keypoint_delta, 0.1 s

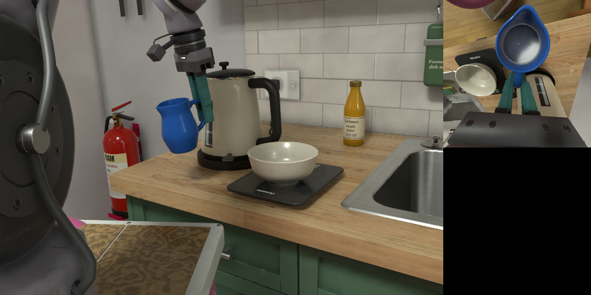R -44 182 846, 14 99 7, -59 3 80, 13. Camera 329, -2 29 96, 100 6 0

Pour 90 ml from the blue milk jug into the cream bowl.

R542476484504498510522497491
